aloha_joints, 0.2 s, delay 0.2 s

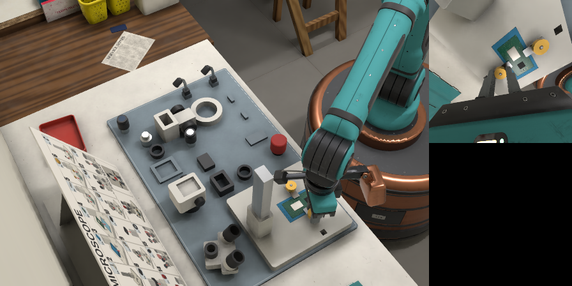R joints -27 9 102 0 68 -128, 656 308 54, 0 0 -100, -42 -91 0, 24. Camera 1164 743 1183, -30 -51 -80, -85 53 -2
[-0.478, 0.162, 1.784, 0.000, 1.191, -2.228, 0.22]

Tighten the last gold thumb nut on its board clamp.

[-0.478, 0.163, 1.783, -0.001, 1.192, -2.052, 0.00]
